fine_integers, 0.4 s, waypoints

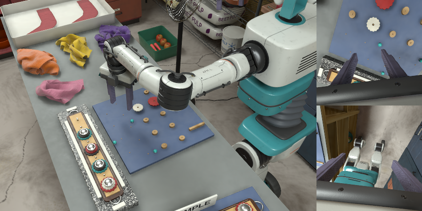R 425 -85 280, -29 12 -95, -2 -99 -12, 128. L 303 563 106, 1 1 -100, -88 -47 -1, 65. Base. Camera -466 908 923, 59 -40 -71, -56 -83 0
42500,-8492,27992,-29861,1,4481,12800,30314,56265,10580,-26864,16122,-12,6538,0,0,0

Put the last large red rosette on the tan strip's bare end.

42502,-8481,27996,-29854,2,4473,12800,30877,45960,10042,-29868,9693,43,6538,-21,0,0
